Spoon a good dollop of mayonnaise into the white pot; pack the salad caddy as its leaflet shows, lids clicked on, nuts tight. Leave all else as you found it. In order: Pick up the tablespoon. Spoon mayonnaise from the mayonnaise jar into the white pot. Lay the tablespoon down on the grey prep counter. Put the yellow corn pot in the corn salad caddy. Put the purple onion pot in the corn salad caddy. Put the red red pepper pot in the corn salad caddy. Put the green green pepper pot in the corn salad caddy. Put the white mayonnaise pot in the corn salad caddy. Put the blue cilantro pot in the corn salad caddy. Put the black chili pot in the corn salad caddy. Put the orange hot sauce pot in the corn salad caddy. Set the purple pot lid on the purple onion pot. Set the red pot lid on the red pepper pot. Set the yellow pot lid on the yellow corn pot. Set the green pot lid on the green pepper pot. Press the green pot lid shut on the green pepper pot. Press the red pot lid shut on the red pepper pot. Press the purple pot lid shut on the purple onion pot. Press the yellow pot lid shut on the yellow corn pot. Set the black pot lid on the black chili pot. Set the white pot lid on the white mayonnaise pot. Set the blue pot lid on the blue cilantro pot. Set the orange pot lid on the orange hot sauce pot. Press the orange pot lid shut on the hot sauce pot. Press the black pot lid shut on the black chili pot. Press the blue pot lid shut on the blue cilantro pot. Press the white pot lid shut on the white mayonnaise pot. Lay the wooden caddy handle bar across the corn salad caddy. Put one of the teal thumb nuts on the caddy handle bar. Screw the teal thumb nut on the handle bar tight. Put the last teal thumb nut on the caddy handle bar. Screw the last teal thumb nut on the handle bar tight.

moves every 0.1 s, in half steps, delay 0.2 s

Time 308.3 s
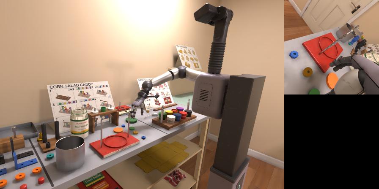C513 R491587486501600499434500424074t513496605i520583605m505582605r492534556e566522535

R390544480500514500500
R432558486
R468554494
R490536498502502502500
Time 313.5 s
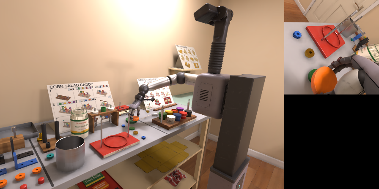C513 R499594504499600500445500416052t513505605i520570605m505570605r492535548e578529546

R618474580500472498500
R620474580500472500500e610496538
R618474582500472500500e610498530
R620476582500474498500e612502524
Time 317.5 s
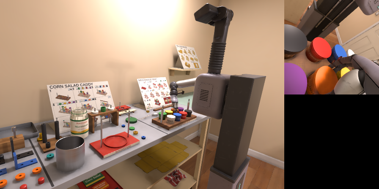C513 R569595553501600500496500400070t513497605i520580605m505579605r491535549e634531555

R498496498t499500500
R500486498r500500502
R500474498
R500466498
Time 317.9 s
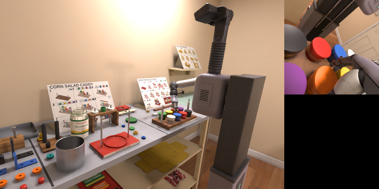C513 R569595553501600500496500400075t513495605i520583605m505583605r491534555e634530555

R500464498
hold
R498486498
hold
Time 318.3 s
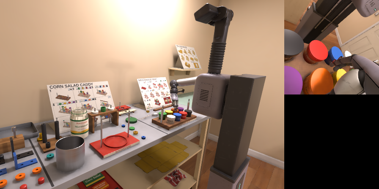C513 R569590553501600500496500400075t512496605i520583605m505583605r492534555e635529555

hold
hold
R500498498
hold
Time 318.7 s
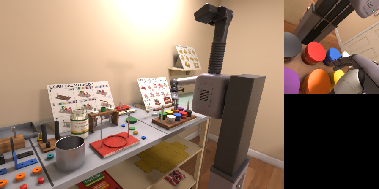C513 R569589553501600500496500400075t512496605i520583605m505583605r492534555e635529555

R500498498500504500500t500508500i500491500m500491500
R500496498500512500500t500512500i500487500m500488500
R500496498500522500500t500511500i500488500m500488500
R500494498500532500500t500510500i500488500m500488500
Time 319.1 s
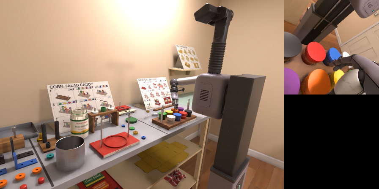C513 R569589553501600500495500400066t512500605i520578605m505578605r492534555e635529554

R500494498500540500500t500511500i500489500m500489500
R500492498500544500500t500510500i500495500m500495500
R500492498500546500500t500503500i500496500m500496500
R500492498500546500500t500503500
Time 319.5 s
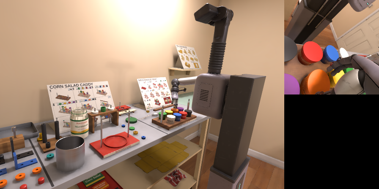C513 R569588553501600500478500403038t512513605i520563605m505564605r492534555e640529553

R500492498500546500500t500503499i499497499m500497499
R500492498500546500500t501513497i499493499m500493498r500500498
R498492498500546500500t500501500i499500500m500499500r500500501
R498492498500546502500i500502501m500501501r500500501
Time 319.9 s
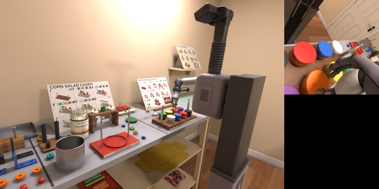C513 R569587553501600500451500413026t513520604i520559605m505559604r492534555e646529551

R498492498500540502500m500503501
R500494498500532500500
R500506498500522500500
R500528500
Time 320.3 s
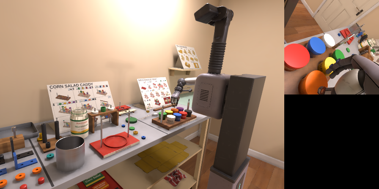C513 R569586553500600500432500427029t512518605i519560606m505560605r492534556e651529548

R500544500500506500500
R500548500
R498544498
R500538498
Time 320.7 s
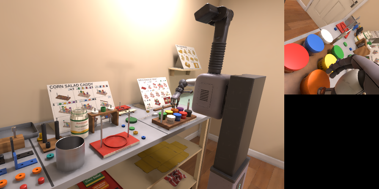C513 R570591553500600500428500431030t512518605i519561606m505561605r492534556e651530548

R500540498
hold
R502528502i501502500
R502506502t501503500
